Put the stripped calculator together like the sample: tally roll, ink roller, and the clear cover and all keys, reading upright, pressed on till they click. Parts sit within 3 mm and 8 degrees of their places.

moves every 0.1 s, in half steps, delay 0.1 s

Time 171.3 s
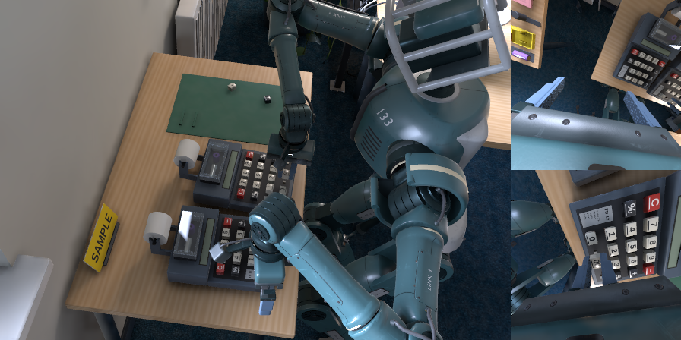C553 R536778456499600500401500517017e529699526 L517727355500600501494499600110e573704315

R498524494
R498524494500498500500e496508491
R500518497
R500516500500500500500
R500518500
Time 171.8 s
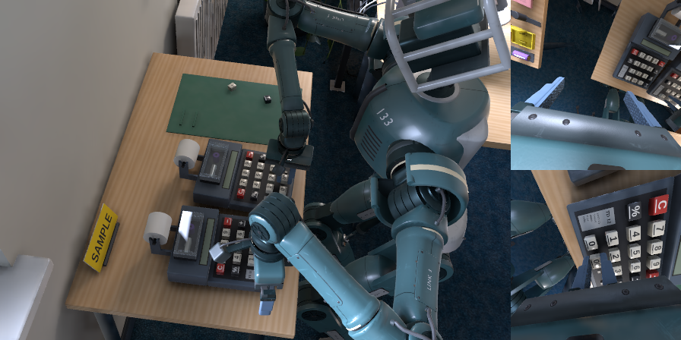C553 R536782455500600500401500516017e528701524 L517727355500600501494499600110e573703315

R500520500
R500520500
hold
R498516501
R500508500
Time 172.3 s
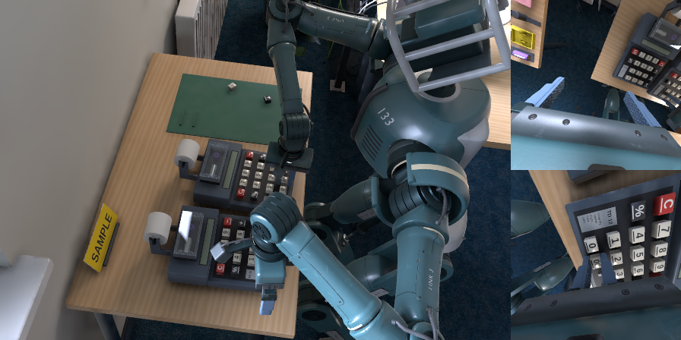C553 R536784455499600500401499517017e527703524 L517727355500600501494499600110e574703315

R500498500
R500496500
hold
hold
hold
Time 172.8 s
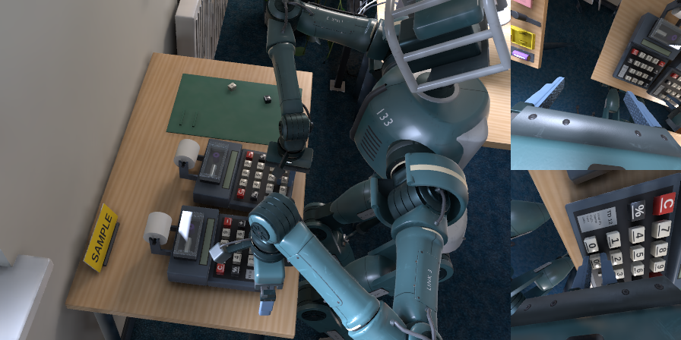C553 R536784455500600500401500517017e528703524 L517727355500600501494499600110e573704315

R500500500
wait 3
R500500500500500500510
R500500500500500500508
hold
hold
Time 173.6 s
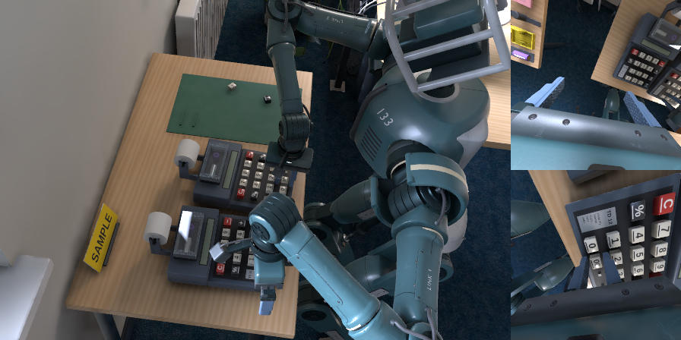C553 R536784455500600500401500517025e528703524 L517727355500600501494499600110e573703315

R500498500
R500480503
R497456510500502500500
R481448542500508500500
R466456581500514500500
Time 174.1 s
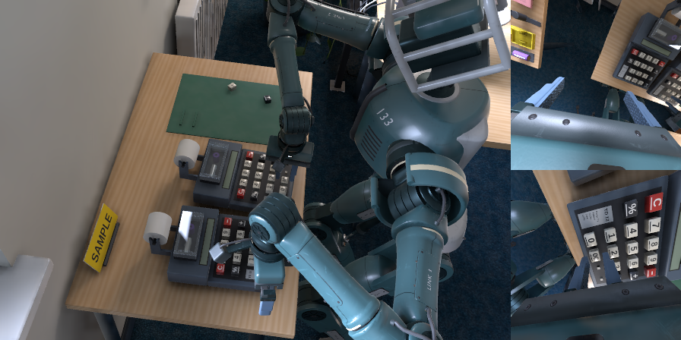C553 R535778456500600500402500518025e528700526 L517727355500600501494499600110e573703315

R456470608500518500500
R452484619502520499500
R451496622502522499500
R450502620500526500500e569502585
R451504622500526500500e569502571
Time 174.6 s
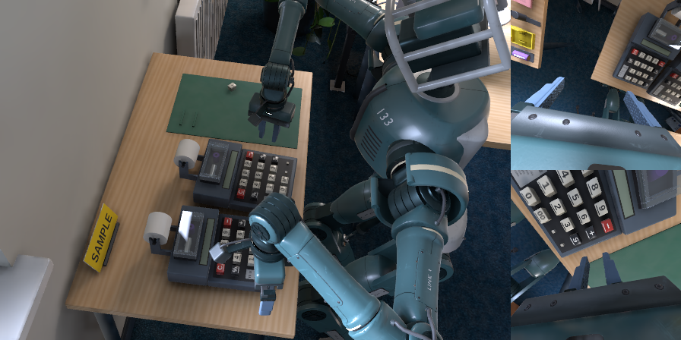C553 R523773486500600500407500536025e543697553 L517727355500600501494499600110e574704315

R451506622502526499500
R451508622503526500500
R451510622501526502500
R451512622501526502500
R451516622502524499500
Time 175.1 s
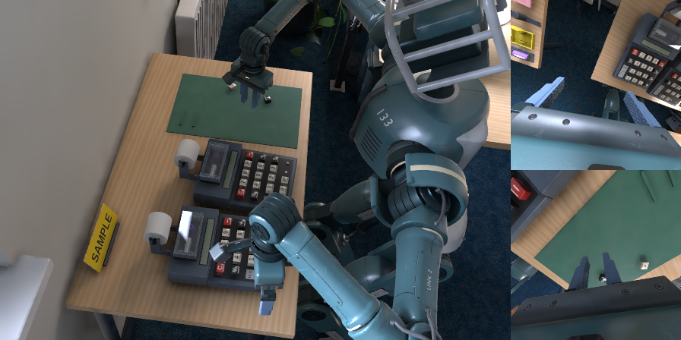C553 R509774519500600499418500558025e560699569 L517727355500600501494499600110e573704315

R451520617502522499500e520508513
R455526609501518502500e510510507
R465530584501514502500e501510502
R478534554503508500500
R488522524503504500500
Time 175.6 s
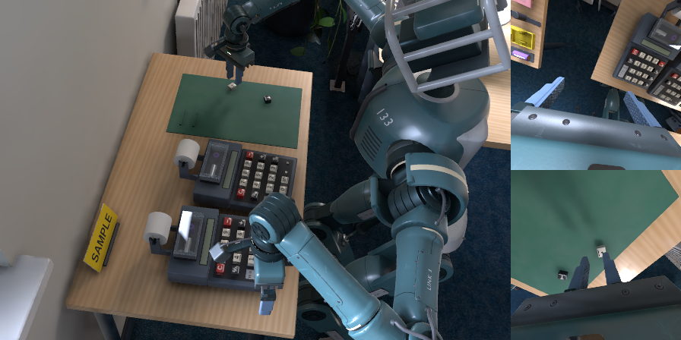C553 R498781546500600499430501571025e565703573 L517727355500600501494499600110e573704315

R495508506
hold
hold
R499514496
R498526494
R500532497
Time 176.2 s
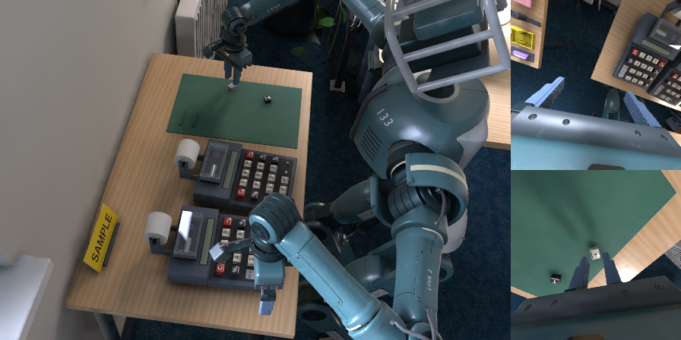C553 R497784548500600500430500572025e564704572 L517727355500600501494499600110e573704315

R500528500
R502522499
R500514500498498501484
R500506500
R500502500500500500500
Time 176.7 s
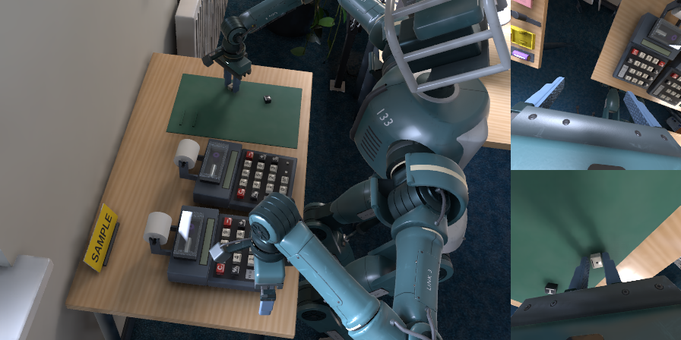C553 R497791548500600500430500571021e562707571 L517727355500600501494499600110e573704315

hold
hold
R500498500
R502492499
R502476493500498500500
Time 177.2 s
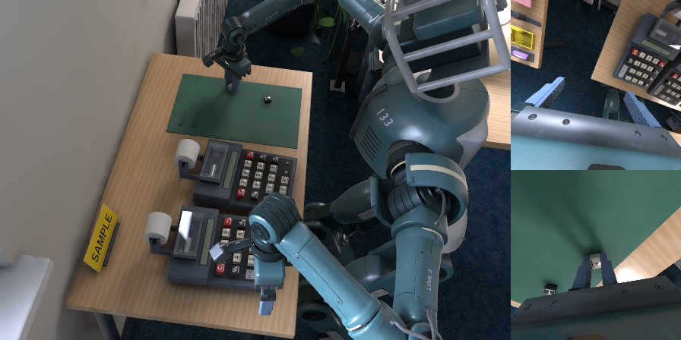C553 R497791547500600500430500571017e562707571 L517727355500600501494499600110e573704315

R507462482500496500500
R521454454500492500500
R535454424500486500500
R545460404499480498500
R548470394499478498500e483478488
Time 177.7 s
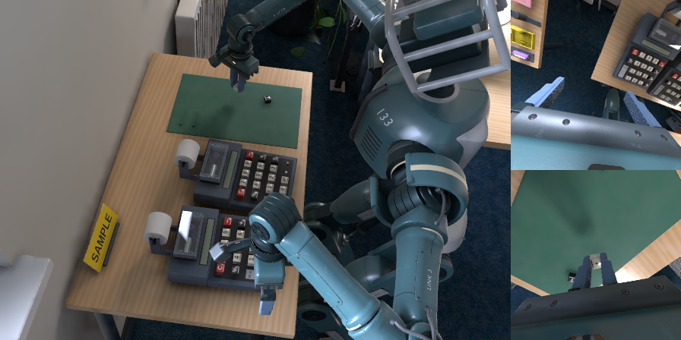C553 R503780535499600500424499565017e564703572 L517727355500600501494499600110e573704315

R550480390499476498500
R550484390499476498500
R551486389499474498500
R551488389500474500500
R551490389500474500500e443486451
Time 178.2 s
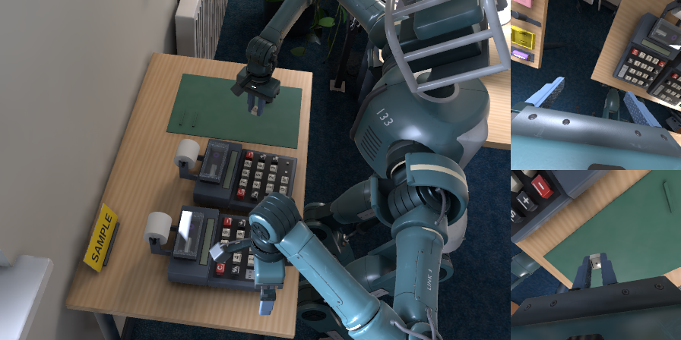C553 R517775506500600501411500546017e557699567 L517727355500600501494499600110e573704315

R551492389497474500500e439486439
R550494390497476500500e437488430
R551496391499478498500
R551502394499480498500
R545510404499482498500
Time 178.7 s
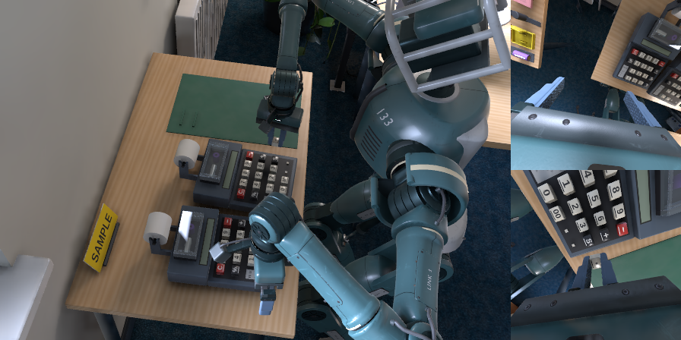C553 R531773476500600501403500525017e540696549 L517727355500600501494499600110e573704315

R531520429498488501500
R519524458498494501500
R508516481
R502506496500498500500
hold
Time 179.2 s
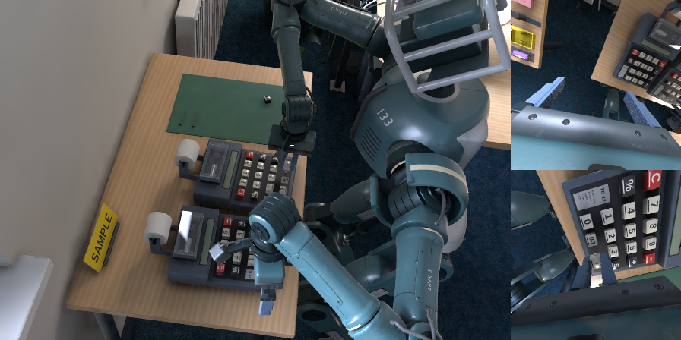C553 R537778463500600500402500517017e531699533 L517727355500600501494499600110e573704315

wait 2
R500500500
R500508500
R502520499
R502526499
R502520499
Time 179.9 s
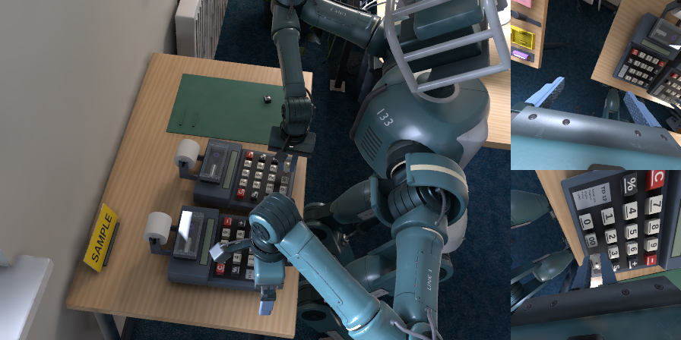C553 R537780463500600500401500517017e531700533 L517727355500600501494499600110e573704315

R500516500
R500516500
R500518500e498504497
R500520500
R500520500
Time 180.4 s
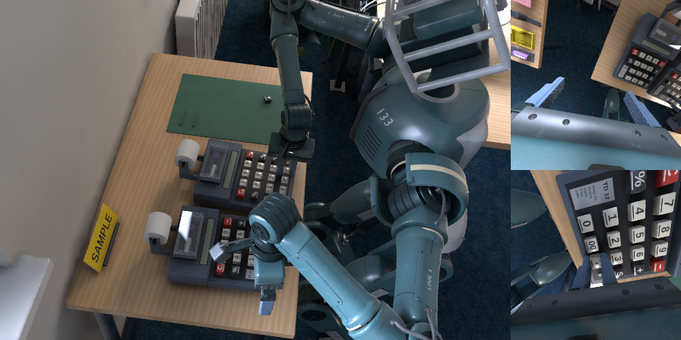C553 R537784463500600500401500517017e530703532 L517727355500600501494499600110e573704315

hold
R500512500
R500502500
R500496500
hold
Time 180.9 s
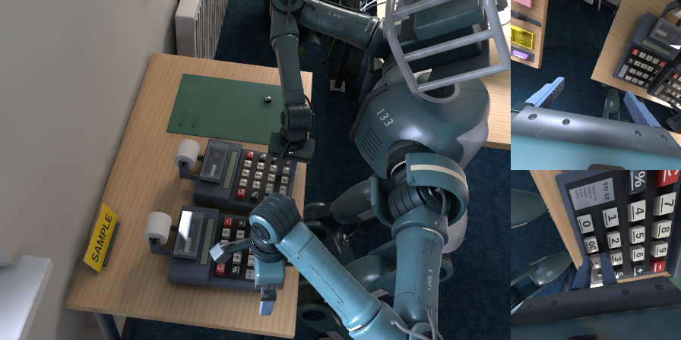C553 R537784462500600500401500517017e530703532 L517727355500600501494499600110e573704315

hold
hold
hold
R500500500
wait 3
R500500500500500500510
R500500500500500500508
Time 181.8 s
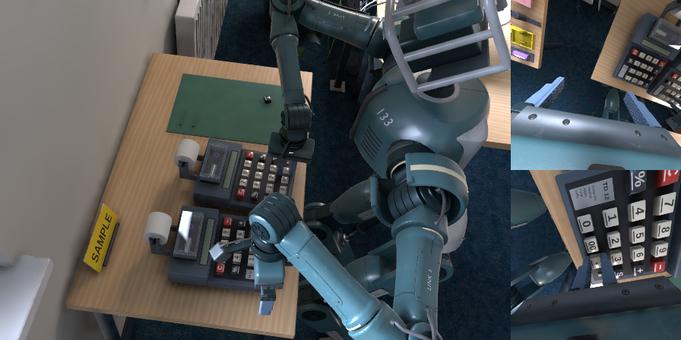C553 R537784462500600500401500517019e530703532 L517727355500600501494499600110e573704315

hold
hold
R500490503
R498466504
R490448523500496500500
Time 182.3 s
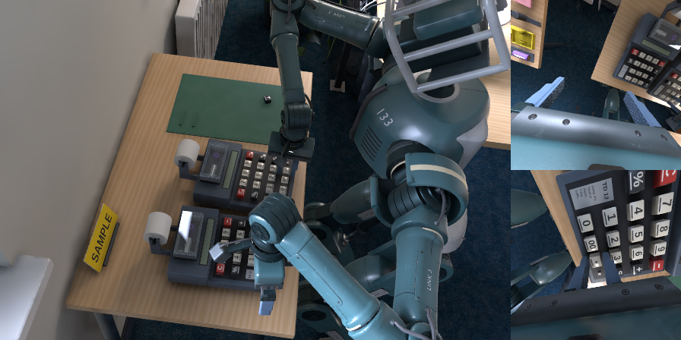C553 R537783463500600500401500517025e530702532 L517727355500600501494499600110e573704315

R471448564500488500500
R457462602499482498500
R455480624499478498500
R463496630502474499500
R470506633503472500500e591506594
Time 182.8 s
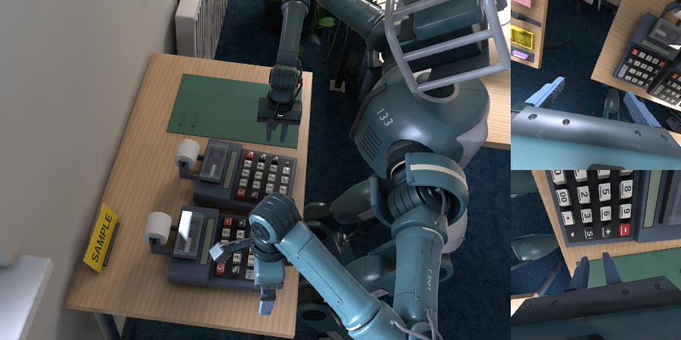C553 R528773486500600499400500502025e543696553 L517727356500600501494499600110e573704315

R477510635503472500500e596508581
R485514636500474500500e601516571
R494518635502474499500e603522563
R501524632503476500500e597524549
R507532615503482500500e581524534
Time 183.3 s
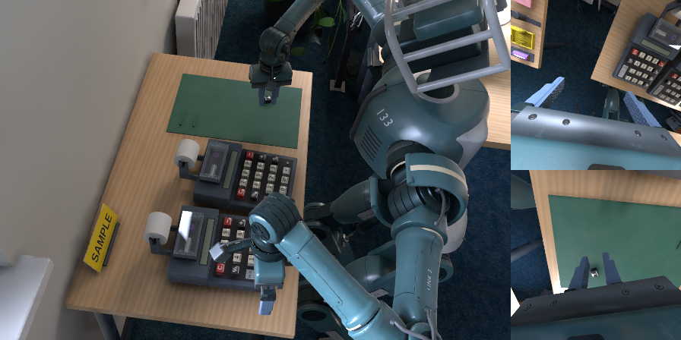C553 R524776522500600499403500478025e570700575 L517727355500600501494499600110e573704315

R507538580502488499500
R505534544502492499500
R500518517
R500504503
hold
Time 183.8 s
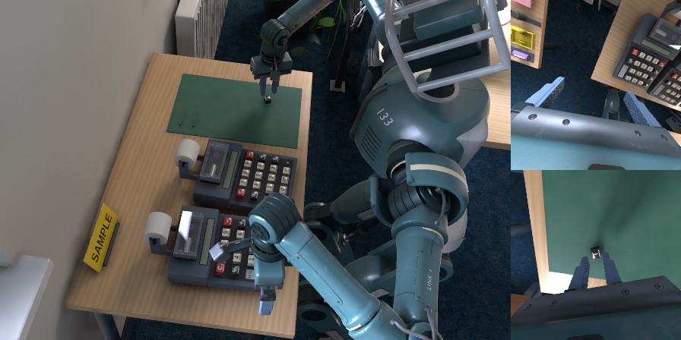C553 R525783537500600500405500470025e582705580 L517727355500600501494499600110e574703315

hold
R500514497
R500528497
R500534500500502500500
R500530500
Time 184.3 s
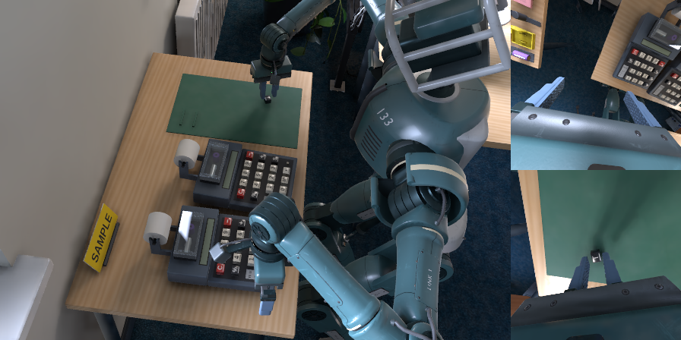C553 R525787537500600500405500470025e581705579 L517727355500600501494499600110e574703315

R500522500
R500514500500500500484
hold
hold
hold
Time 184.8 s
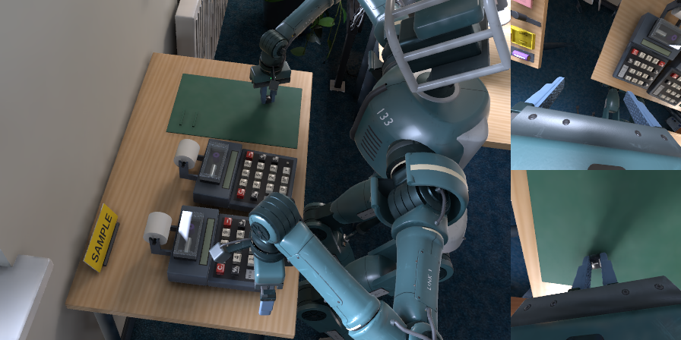C553 R525791537500600500404500471018e579707579 L517727355500600501494499600110e573703315

hold
R500498500
R499492498500498500500
R498474491500486500500
R500458480500468500500
R501450454500442500500
R499452428500422500500e462476486
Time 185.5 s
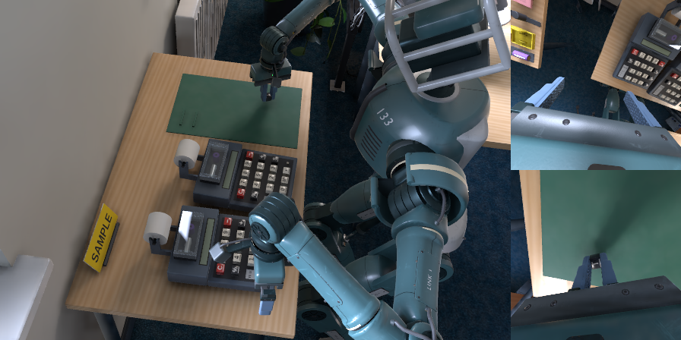C553 R525786535500600500408500460017e580706579 L517727355500600501494499600110e573703315

R500464417500410500500e445472477
R504474419499408498500e446478475
R507482422499408498500e443482471
R509486426499408498500e446484468
R512488426500408500500e445486464
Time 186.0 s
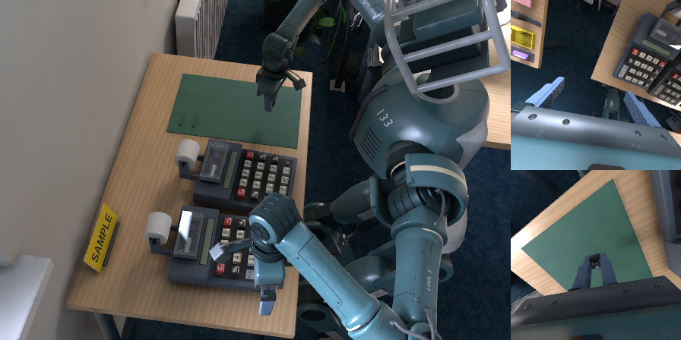C553 R526777514500600500466500406017e566700573 L517727355500600501494499600110e573704315

R515490426500408500500e447488463
R515490426497408500500e447488460
R517492427497410500500e448490454
R519494426500410500500
R524494422500408500500
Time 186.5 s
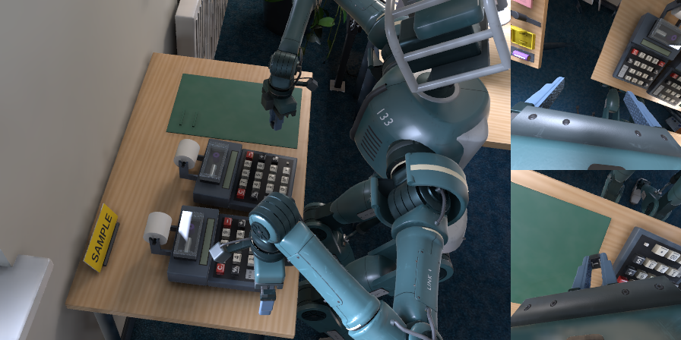C553 R530774494500600500549500413017e552696562 L517727355500600501494499600110e573704315

R529500416499408498500
R532506416499414498500e443496425
R525518434500434500500
R518524457498456501500
R510518477497478500500
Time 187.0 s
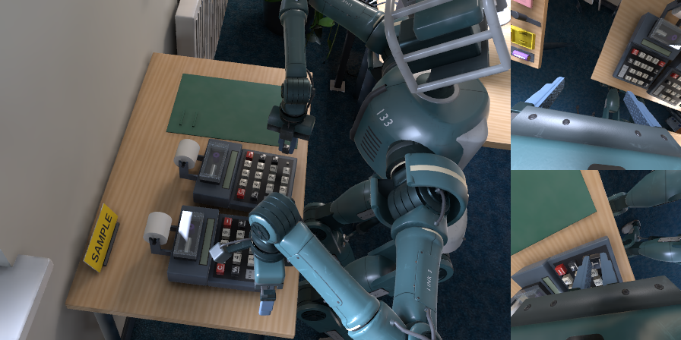C553 R537775473500600501596500474017e537695544 L517727355500600501494499600110e573704315

hold
hold
hold
hold
R501514504
R502528506
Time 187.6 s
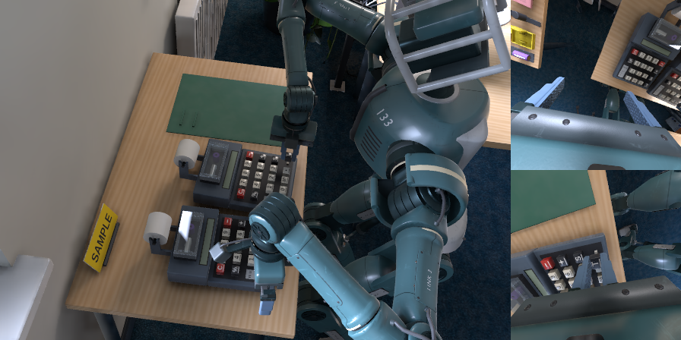C553 R538778471500600500599500483017e535697541 L517727355500600501494499600110e573704315

R501526504
R501518502500498500500
R500516500
R500518500
R500520503
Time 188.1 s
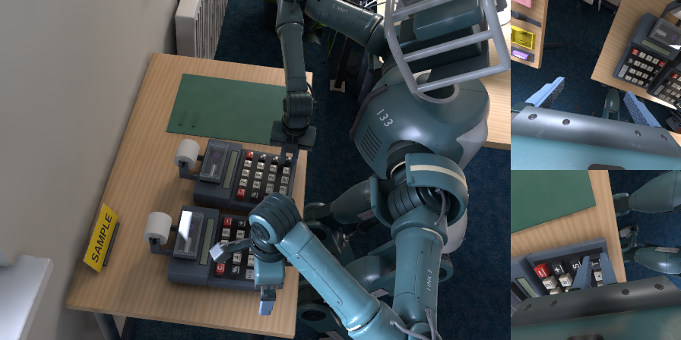C553 R538784471500600499599500484017e534701541 L517727355500600501494499600110e573704315

R501520502
hold
R500516503
R500506503
R501498502
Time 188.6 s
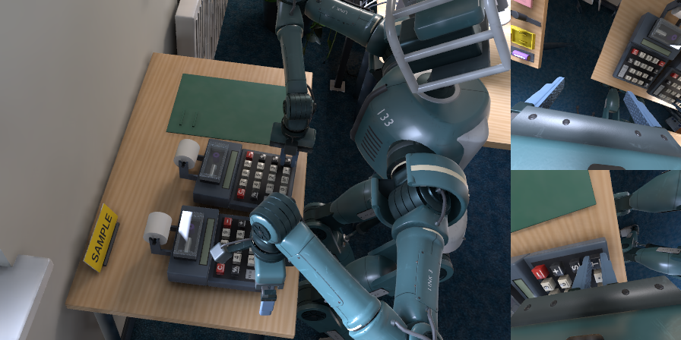C553 R538785471500600499599500484017e534702541 L517727355500600501494499600110e573704315

R501496502
hold
hold
hold
R500500500500500500500
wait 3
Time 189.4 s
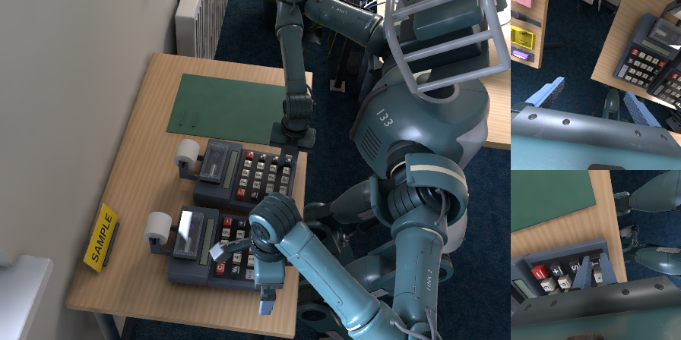C553 R538785471500600499599500484017e534702541 L517727355500600501494499600110e573704315

R500500500500500500510
R500500500500500500508
hold
hold
R500498500
R501484502
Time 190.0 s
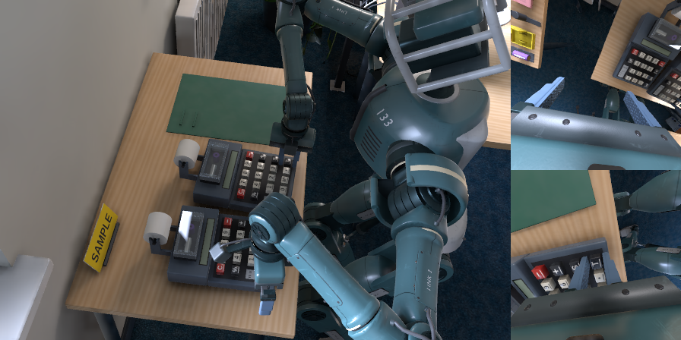C553 R538785471500600499599500484025e534702541 L517727355500600501494499600110e573704315

R501462502502502499500
R498436497502514499500
R498414491500530500540
R500400480500548500540
R502396469500560500540e508434477
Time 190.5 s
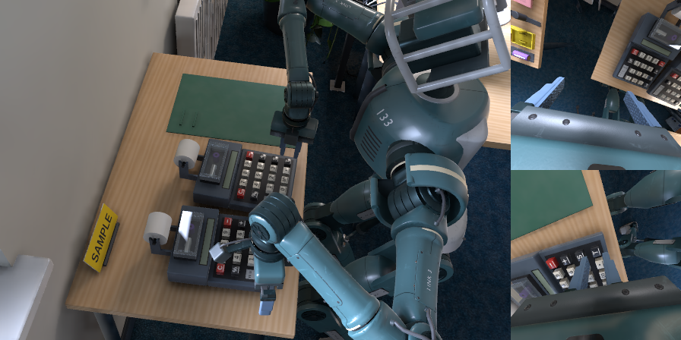C553 R538772471500600500596500473028e536695542 L517727355500600501494499600110e573704315

R500402460500562500533
R501410454500554500500
R501430462500538500500
R500452473502524499500
R499476486500512500500
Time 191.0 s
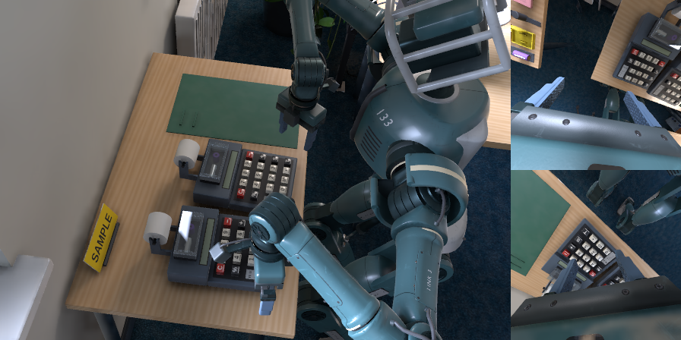C553 R539747461499600500572500431070e537679535 L517727355500600501494499600110e573704315

hold
R500500500
R500500500
hold
hold
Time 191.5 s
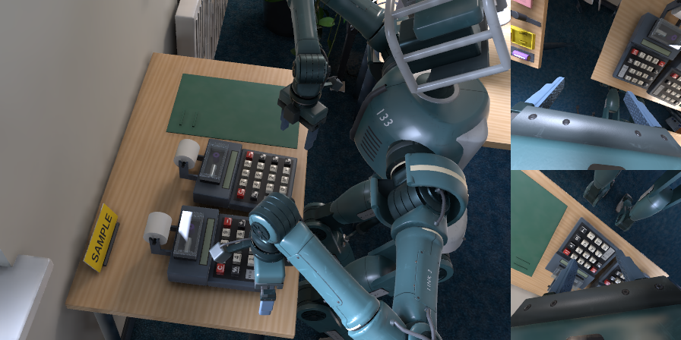C553 R539744459499600500569500427070e538677533 L517727355500600501494499600110e573704315

hold
hold
hold
hold
hold
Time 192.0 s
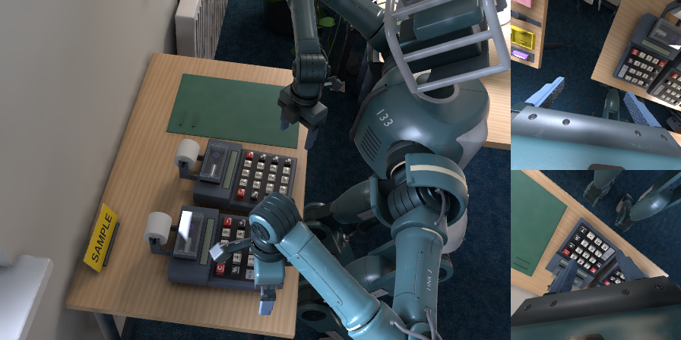C553 R539744459499600500569500427070e538677533 L517727355500600501494499600110e573704315

done
